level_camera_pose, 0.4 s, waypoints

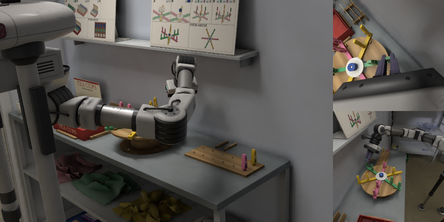R 13 487 1604, -14 78 61, 98 0 22, 11. Base. Camera 642, -2 31 95, 100 7 0
R503622651486578561598500522011 B500500500

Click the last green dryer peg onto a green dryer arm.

R503623652486578561598500522000
